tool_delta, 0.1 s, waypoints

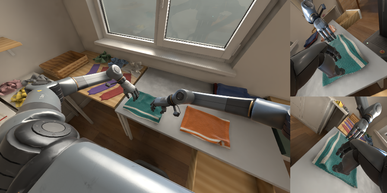R 84 560 345, -5 100 2, -90 -5 43, 37, tips 17 20 124, 26 74 125, 6 74 125, -15 74 122. L -102 560 455, 6 100 -4, -90 7 43, 37, tips 17 -20 124, 26 -74 125, 6 -74 125, -15 -73 121. Base. Head 22 50. Camera 1372, 0 77 64, 100 0 0

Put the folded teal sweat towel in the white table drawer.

R503504498500500500529t500483500i502516500m500516500r499516499 L481493496501500498529t500517500i502484500m500484500r499485500 B500500501 E499500
